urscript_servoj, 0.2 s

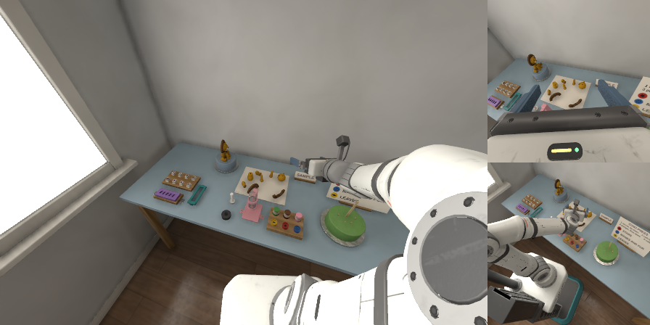R joints 28 -13 145 99 37 63, 470 -70 389, 87 20 -46, 17 -98 -10, 110. Torso joints 538. Base. Camera 5 156 777, 75 2 -66, 3 -100 0
servoj([0.4924, -0.2316, 2.5228, 1.7313, 0.6371, 1.1047])
rq_move(0)
set_torso([0.538])
set_base([0.000, 0.000, 0.0000])

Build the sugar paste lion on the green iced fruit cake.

servoj([0.4949, -0.2389, 2.5273, 1.7281, 0.6389, 1.1074])
set_base([0.025, 0.004, -0.0793])
